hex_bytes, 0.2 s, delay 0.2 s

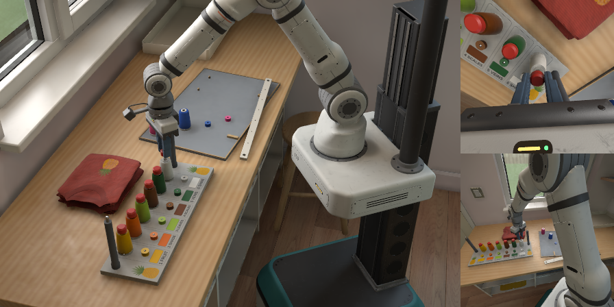R -206 1060 1443, -1 100 0, -50 0 87, 22. Base. Camera 1176, -1 60 80, 100 2 0

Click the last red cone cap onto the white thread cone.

7F981C82A800800800D6A800800800
